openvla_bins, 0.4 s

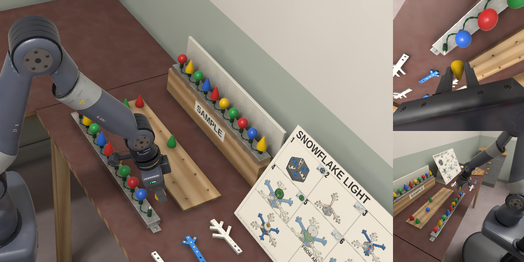R -90 157 1669, 21 69 69, -17 -67 72, 27. Camera 2113, 11 -74 -66

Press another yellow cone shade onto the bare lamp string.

111 136 116 128 133 132 0
